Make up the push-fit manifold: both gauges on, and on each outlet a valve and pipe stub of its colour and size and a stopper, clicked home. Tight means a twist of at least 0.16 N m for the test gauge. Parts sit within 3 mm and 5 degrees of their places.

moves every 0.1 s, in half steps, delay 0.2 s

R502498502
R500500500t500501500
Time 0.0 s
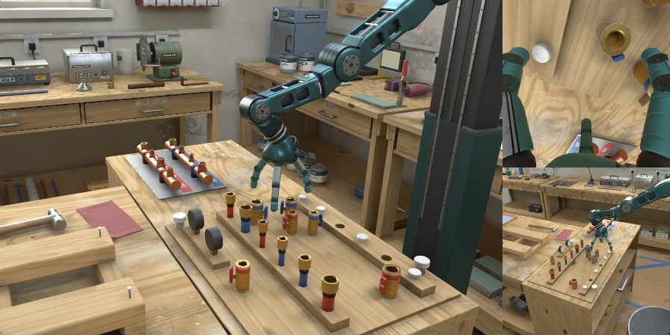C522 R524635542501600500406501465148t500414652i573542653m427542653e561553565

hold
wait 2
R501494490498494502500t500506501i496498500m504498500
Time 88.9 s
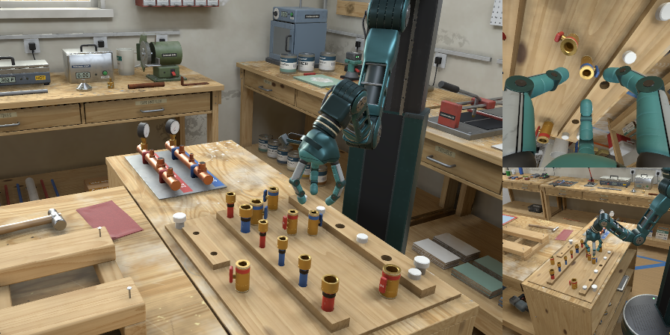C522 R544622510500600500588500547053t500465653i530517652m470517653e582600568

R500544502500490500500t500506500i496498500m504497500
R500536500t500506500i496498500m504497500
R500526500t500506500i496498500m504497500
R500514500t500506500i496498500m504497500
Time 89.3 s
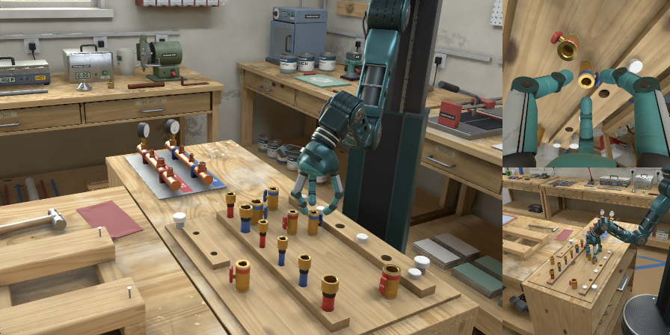C522 R544630510500600500584499554042t500472653i526515652m474515653e583602572

R500508500t500506500i496498500m504497500
Rt500506500i496498500m504497500
Rt500506500i496498500m505497500
Rt500506500i496498500m505497500
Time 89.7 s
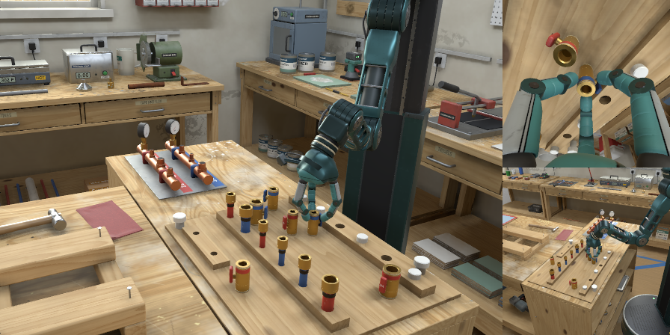C522 R544634510501600500584499554029t500480653i521512652m479512653e584603574

Rt500501500i496498500m505497500
Rt500500499i496497500m500500499
Rt500515492i484491491m517490490
Rt500528483i470482477m532482476
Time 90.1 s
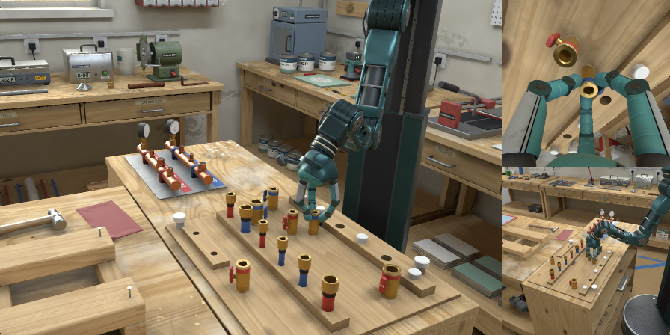C522 R544634510500600500584500554021t500484654i518510653m483510653e584603574

Rt500530481i467481473m535480472
Rt500526485i471483479m532481477
Rt500525485m532481476
R500496500
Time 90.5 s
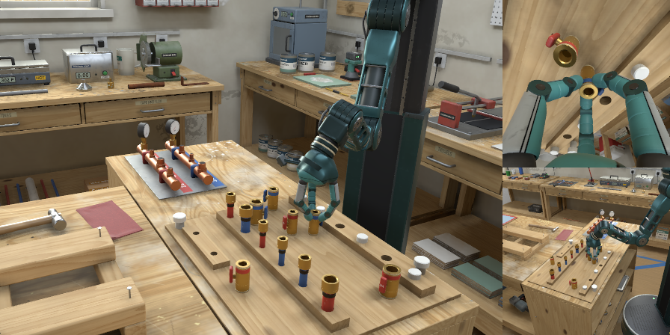C522 R544634510500600500584499554017t500487652i515509651m484509652e584603574

R500482500
R500462500
R500440500
R494424501t500526484i470483478m534480474
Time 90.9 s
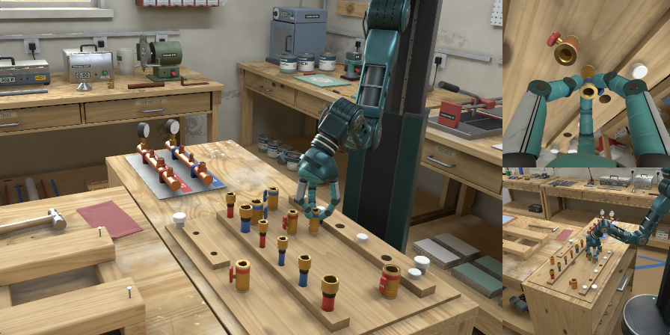C522 R544632510500600500584500554017t500487652i515509651m484510652e584603574

R473416506500506500500t500529481i467481473m537478469
R446422516500514500500t500532478i464479468m540476464
R417440528500522500500t500533477i462479466m541476462
R400462538502524500500m541475462
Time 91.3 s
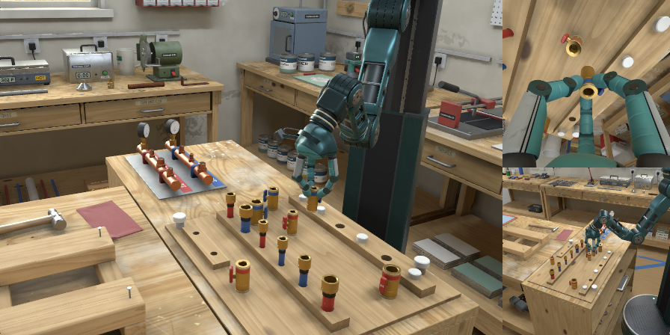C522 R540617510500600500585500552016t500487652i515509651m484509652e580600568

R396476547502526500500i463479467
R396482553500528502500
R399486559500528502500
R402490564500528502500
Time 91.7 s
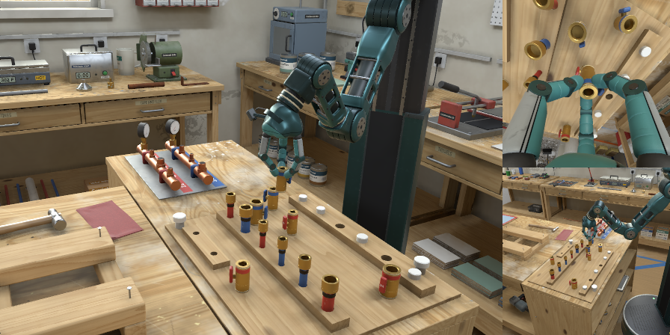C522 R520609518501600500593499536016t500487652i515508651m483510652e569594565

R407492570500526500500
R412494575500526500500
R414494581500526502500
R419496584500526502500
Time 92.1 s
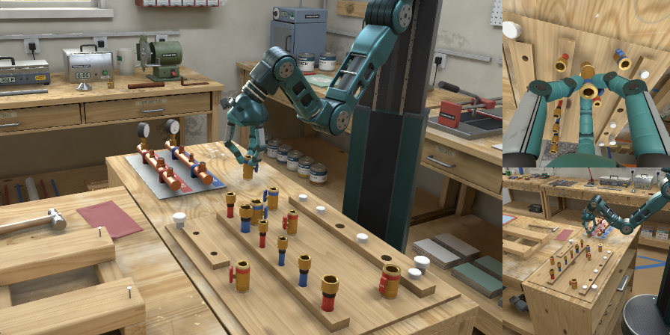C522 R500607532501600500598499517016t500487652i515508651m483510652e558590569

R424498588502526500500t499532477i462480467m541475461
R428498591500526500500t499532477i462480467m541475461
R433500594500526502500t499532477i462480467m541475461
R437500598500524502500t499532477i462480467m541475461
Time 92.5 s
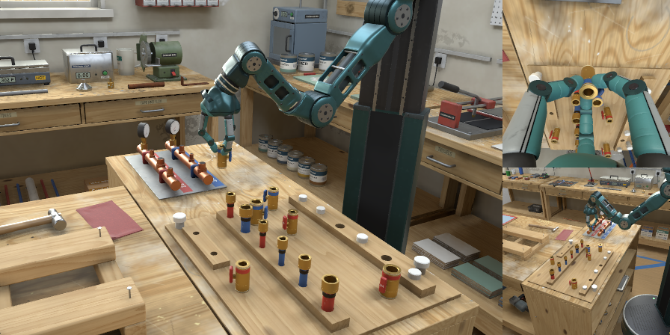C522 R483607549501600500600499499016t500487651i515508651m483510652e549587575

R442500601500524502500t499532477i462480467m541475461
R448502604500524500500t499532477i462480467m541475461
R453504608500524500500t499532477i462480467m541475461
R457504609502524500500t499532477i462480467m541475461
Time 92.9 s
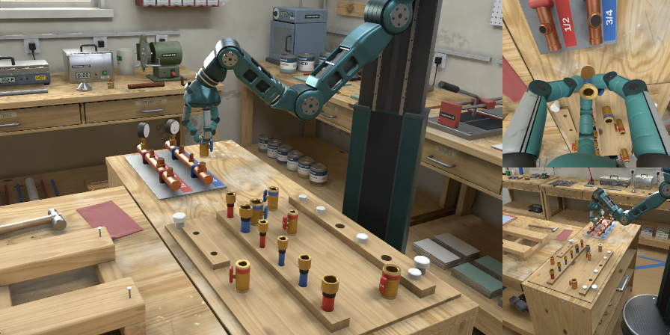C522 R470607569500600500598500481016t500487651i515508651m483510652e541585584

R463506606502524502500t499532477i462481467m541475461
R470506601500522502500t499532477i462481467m541475460
R478508588500518502500t499532477i462481467m541475460
R485508569500514500500t499532477i462481467m541475460
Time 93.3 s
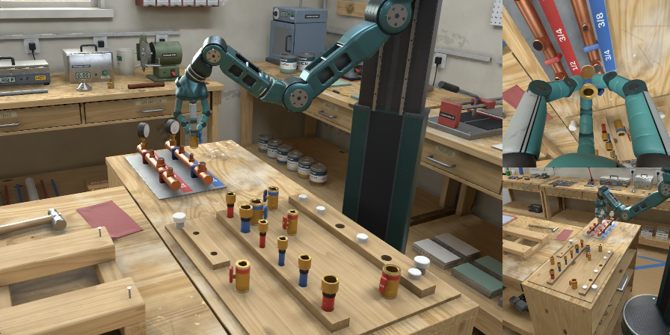C522 R462609591500600500594500465016t500487651i515508651m483510652e536582594

R492508546500510500500t499532478i462481467m541475461
R496506527500506500500t499532478i462481467m541475461
R498504512t499532477i462481467m541475460
R501500504t499532477i462481467m541475460
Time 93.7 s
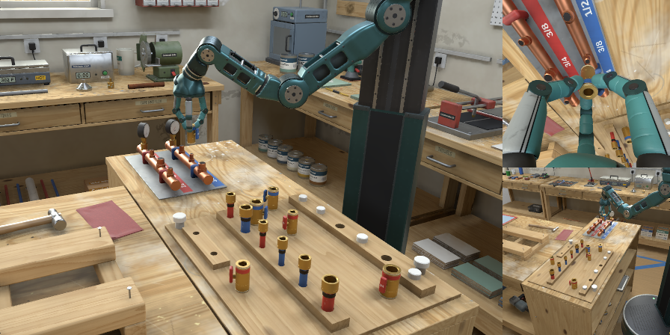C522 R459611604500600499590499456016t500487651i515508651m484510652e534581601

Rt499532477i462481467m541475460
Rt499532478i462481468m541475461
R500502500t499532478i462481468m541475461
R500512498498500500500t499532478i462481468m541475461
R500524498494500499500t499532478i462481468m542475460
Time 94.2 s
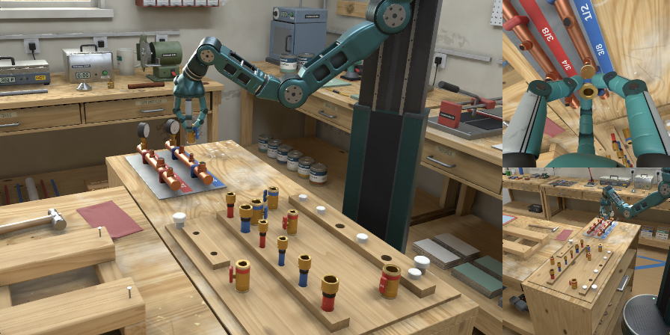C522 R458611605500600500590500456016t500487651i515508651m484510652e534581602

R500530500494500499500t499532478i462481468m542474460
R500530502t499532478i462482468m541475460
R500524500498502500500t499532478i462482468m541475461
R502518500t499532478i462482468m541475460
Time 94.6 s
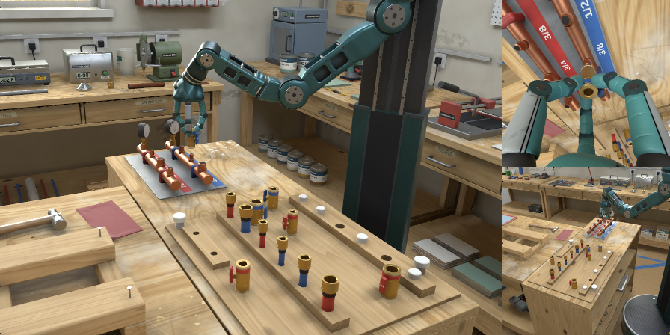C522 R458615605501600497590498456016t500487651i515508651m484510652e535582603

R500514500t499532478i462482468m542474460
R500516500t499532478i462482468m542474460
R500520500t499532478i462482468m541475460
R502522500t499532478i462482468m541475460
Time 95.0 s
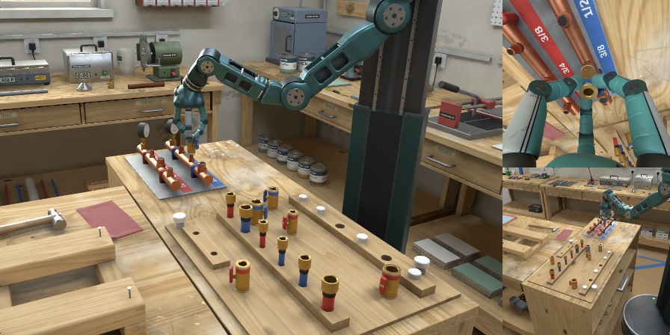C522 R458620605501600496589497455016t500487651i515508651m484510652e536583603

R502528500t499532478i462482469m541475461
R502536500t498532478i463482469m541475461
R502538500t498532478i463482469m541475461
R504544499t500533476i463479467m541476464
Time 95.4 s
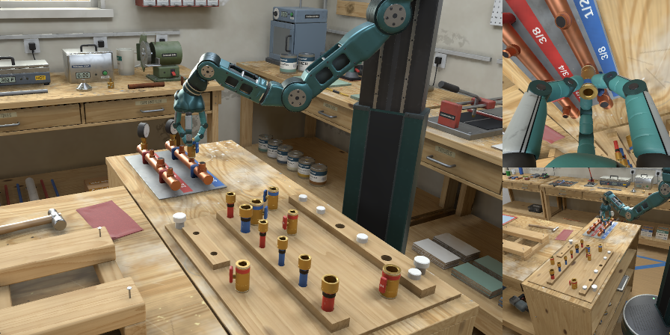C522 R458623605500600496589498455016t500487651i515508651m484510652e537584603

R502542498
R500534498
R500522498
R500510498
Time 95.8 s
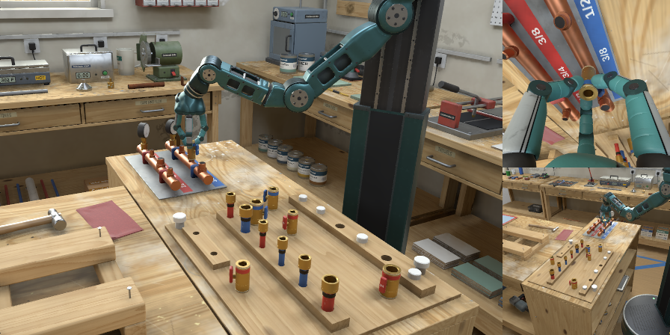C522 R458624605499600496589499455016t500488651i514508650m483510652e537584603

R500502500
R500496500
R500496500
R500496500
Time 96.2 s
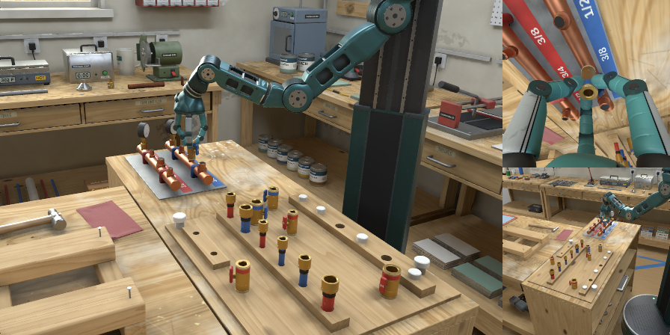C522 R458624605500600496589498455016t500488651i514508650m483510652e537584603

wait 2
R500500500t500518490i479488486m524486485
R500502500t500499500i499500500m501500500
Ri501500500m499500500
Rt500499500m499501500
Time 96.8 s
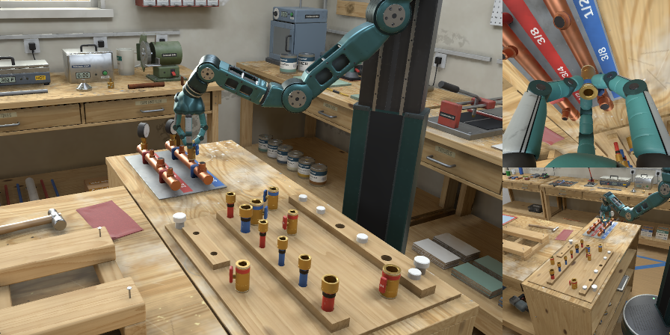C522 R458624605501600496589498455017t500487651i515509651m483510652e537584603

Rt500499499i501500499
R500500500t500498500i501501500m499501500
R500486500t500488500i508505501m493504500
R501468496t500483501i516509501m487507499
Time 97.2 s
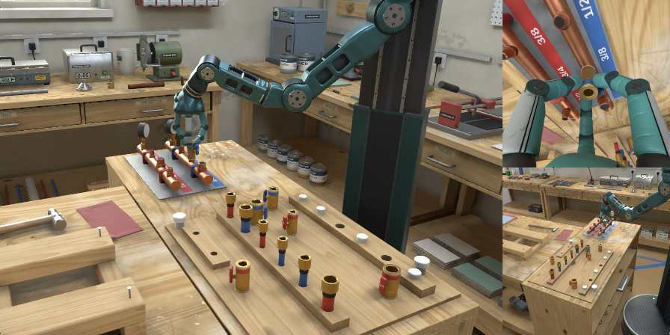C522 R458624605501600496589497455022t500485651i517510651m481511653e537584603

R504462473500498500500t500480500i518510501m485509499
R513470446500496498500t500486501i512507501m490506500
R520482414501496496500t500492500i505503500
R528492395501494496500
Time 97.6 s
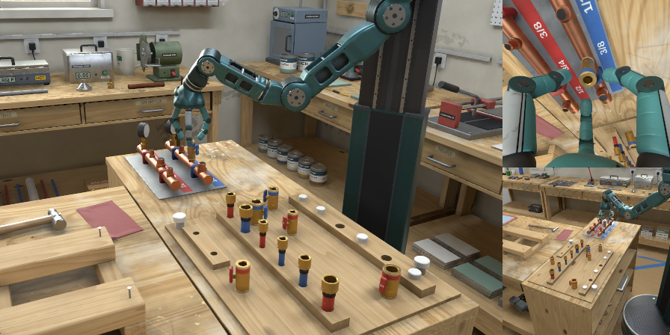C522 R459618602501600496590497456055t500466652i532518652m468518652e536583602

R535500388502494498500
R541502389502494498500
R545502391
R547502392502496498500
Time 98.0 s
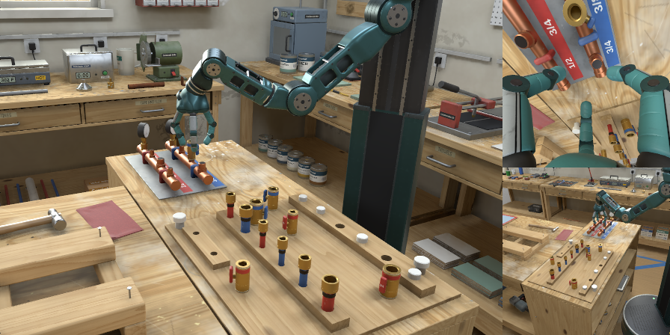C522 R465617581503600497591496459062t500461652i534520652m466520653e538584592

R552506396
R556506399500496500500
R563506402500496500500
R567506404502494500500
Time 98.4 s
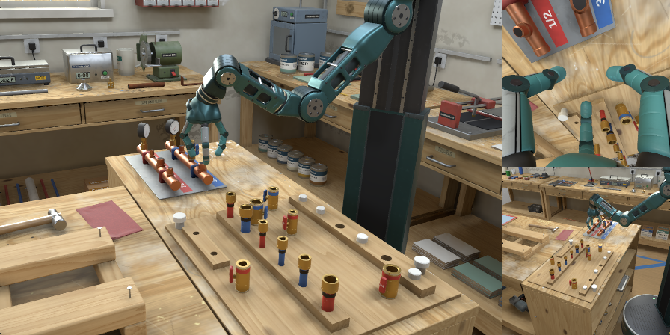C522 R476618559504600499592496461062t500461652i534520652m466520653e543585581

R572506407502496502500
R574506411500496502500
R577508416500496502500
R574508423500496502500
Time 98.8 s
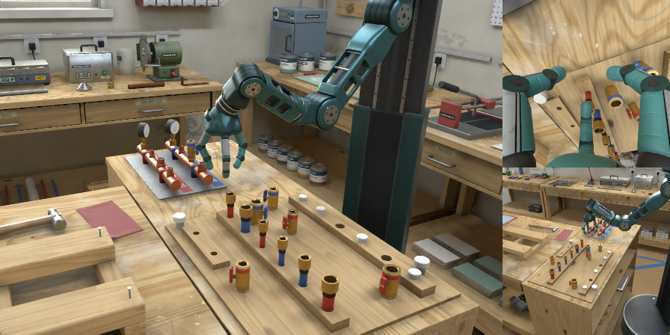C522 R490619540502600500593498464062t500461652i534520652m466520653e551587572

R566510438500498502500
R554510454500498502500
R536510471
R522508481
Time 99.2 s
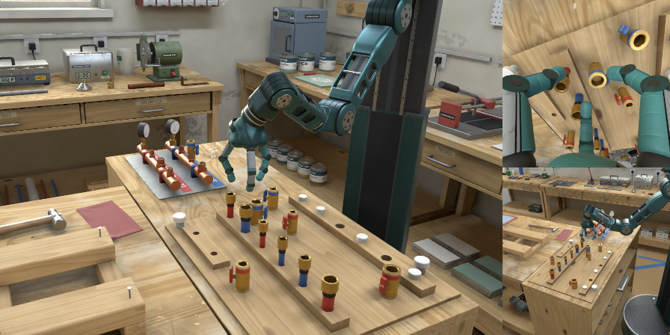C522 R504621526501600500594500466062t500461652i534520652m466520653e560589565

R509506493
hold
R500500500
hold
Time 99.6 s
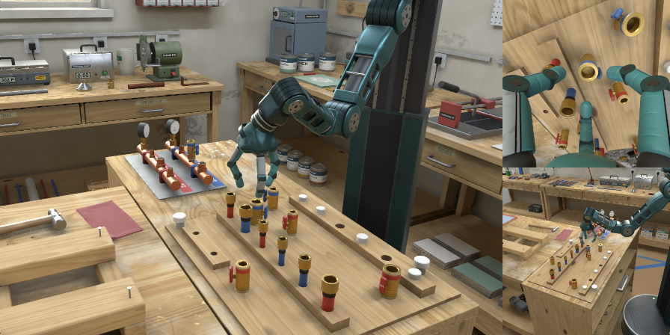C522 R509622522500600500594500467062t500461652i534520652m466520653e564590563

R500502500t500502500i498499500m503498500
R502518502t500505500i496498500m505497500
R504534501
R504546501500498500500t500504500i496498500m505497500
R502546502t500504500i497498500m505497500
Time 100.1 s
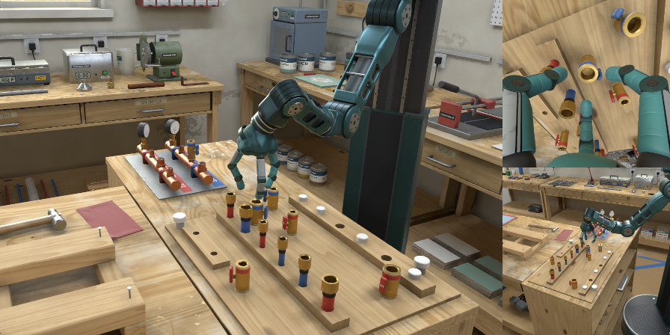C522 R509624522500600500594500467056t500464652i532519652m469518653e564591564

R502536502t500504500i497498500
R500524500t500504500i497498500m505497500
R500514500t500504500i497498500m505497500
R500508500t500504500i497498500
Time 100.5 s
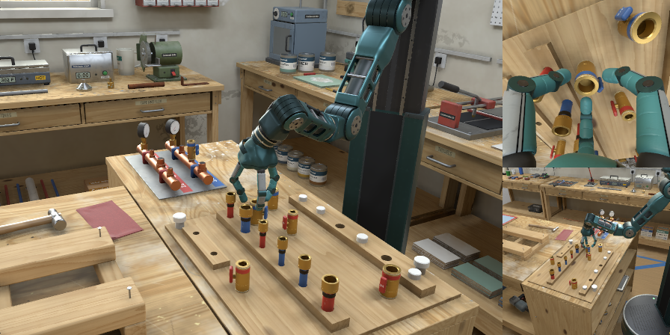C522 R509633523500600500595500468046t500469652i528516652m474515653e566593566

Rt500504501i497498501m505497500
Rt500504501i497498501m505497500
Rt500505500i496498500m501500500
Rt500506500i495497500
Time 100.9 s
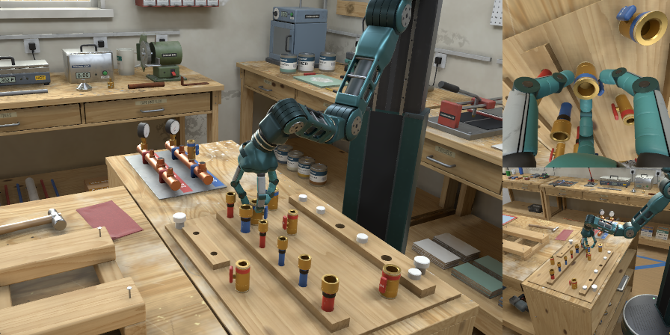C522 R509634522500600500595500468037t500473653i525514652m479512653e566593566

Rt500501499i495497499
Ri495497500
Rt500515493i484491492m518489491
Rt500526487i473484482m531482480
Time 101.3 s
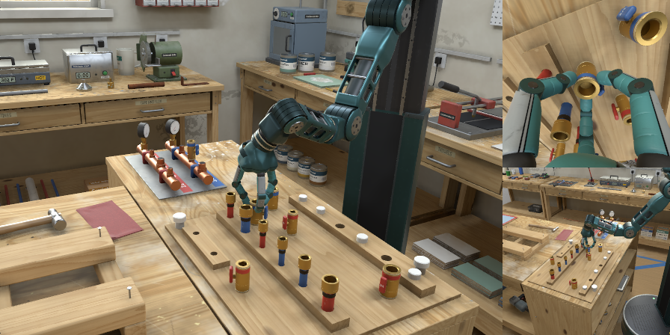C522 R509634523500600500595500468033t500476653i521512653m478513653e566593566

Rt500525488i474485483m529483482
Rt500527486i471483480m531482479
R498496500m531482479
R496482503
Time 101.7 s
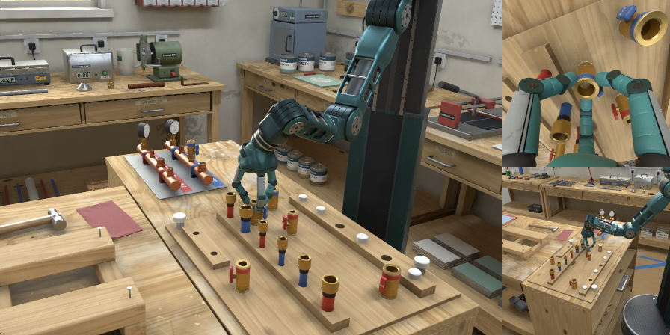C522 R509634523500600500595500468028t500478652i519511652m481511652e566594566

R491468507500502502500
R473460524500508502500
R454460543500516500500t500528485i470482479m533480477
R436462564500522500500t500531482i466480474m536478472
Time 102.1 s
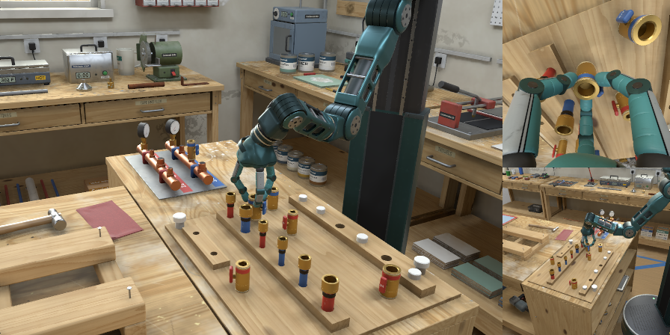C522 R508630523500600500594501467027t500478652i519511652m481511652e566593566

R426462577500524500500t500534479i463478470m539477468
R426464587500526500500t500535477i462478467m540476465
R430466591500526500500m540476465
R437468594500526500500t500535478m540476466
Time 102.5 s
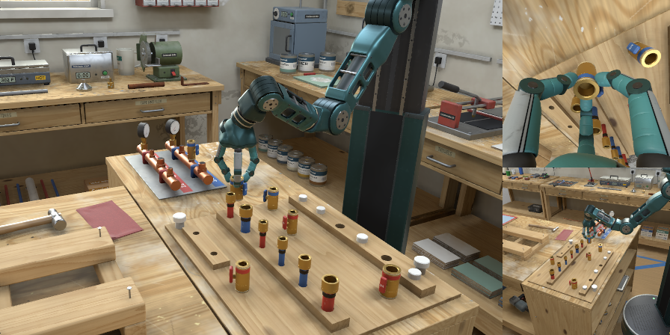C522 R494623537500600500588500453027t500479652i519511652m481511652e558590568

R439468598500526500500
R444470601502526500500
R450472602502526500500
R456474601500524500500i462478468m540476465
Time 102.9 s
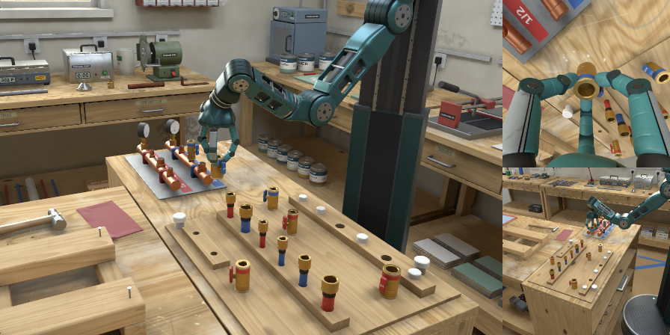C522 R481616556500600500578500437027t500479652i519511651m481511652e548586575

R462476600500522502500m540476465
R472482587500520502500m540475465
R480488570500516500500m540475466
R486494546500510500500m540475466
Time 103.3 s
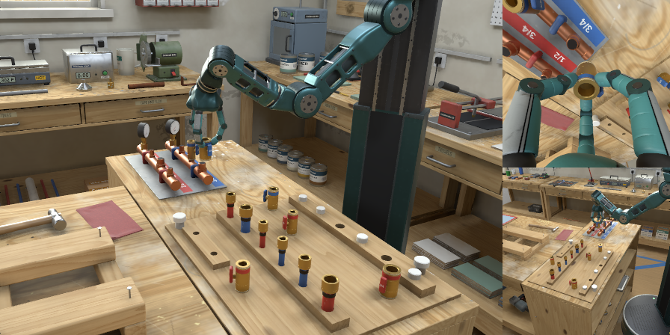C522 R472612577500600500566500425027t500479652i519511651m481511652e540583583

R492498527502506500500m540475465
R497502510m540475465
Rm540475465
Rm540475465
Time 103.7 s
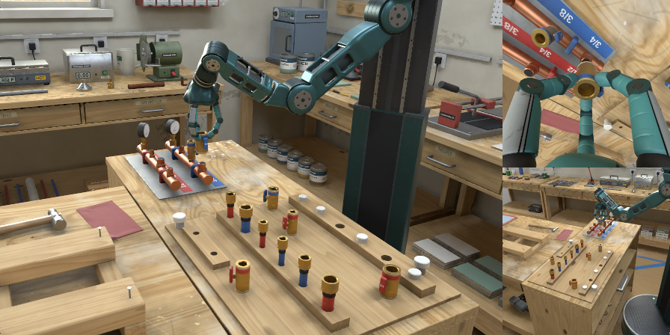C522 R469611586500600500561500420027t500479652i519511651m481511652e537582588

R502498500m540475465
R502500500m540475465
R500510502498500500500m540475465
R500522502496500501500m539475465
R500530502m539475465
